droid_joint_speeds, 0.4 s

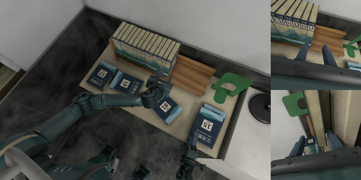R joints 47 58 -112 98 -67 -66 52, 469 -283 811, 99 15 -9, -9 -1 -100, 62. L joints 56 4 -63 83 -1 -78 -117, 626 -25 983, 85 0 -53, 1 -100 0, 39. Torso joints 418. Base. Camera 263 -112 1695, 30 24 -92, 50 -87 -7

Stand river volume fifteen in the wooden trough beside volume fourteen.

[0.00, -0.01, 0.01, -0.01, 0.00, 0.00, 0.00, 0.80, 0.00, 0.00, 0.00, 0.00, 0.00, 0.00, 0.00, 0.65, 0.000, 0.000, 0.000, 0.000]
